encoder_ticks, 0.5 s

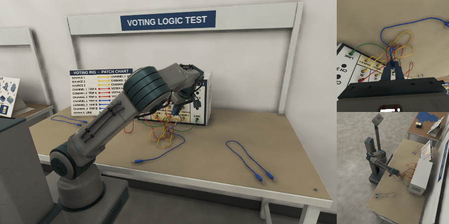R joints -82 -48 -96 100 -20 66 -68, 468 -248 159, 28 43 -86, -82 57 1, 10. Torso joints 453. Base. Camera -413 -493 544, 88 28 -39, 29 -96 -4
1110,1497,956,3183,1820,2797,1271,10,453,0,0,2048

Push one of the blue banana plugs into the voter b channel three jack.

1054,1587,817,3196,1826,2562,1576,0,453,0,0,2048
